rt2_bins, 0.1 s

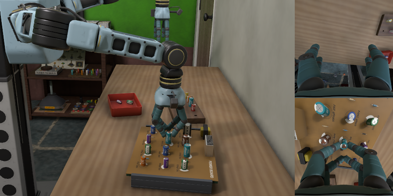R 494 -450 71, 0 0 -100, -100 1 0, 11, tips 19 -13 131, 19 14 131, -19 5 127, -19 -5 127. L 544 176 231, 0 0 -100, 0 -100 0, 112, tips 19 66 131, 19 -66 131, -19 -66 131, -19 66 131. Base. Camera 359 -1288 480, 8 93 -35, 100 -8 2

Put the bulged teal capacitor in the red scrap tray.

0 126 132 140 131 128 126 255 128 128 128 128 128 128 128 128 128 128 128 128 127 129 128 128 128 128 0 128 128 128 128 128 128 128 128 128 128 128 128 128 128 128
